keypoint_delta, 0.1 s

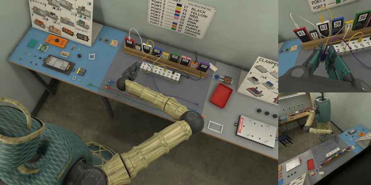R -17 1289 719, 31 50 81, 72 43 -55, 15. Base. Camera 2242, 0 93 38, 100 0 0

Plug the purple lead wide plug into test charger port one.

R519524513515473506498456526 B500500500
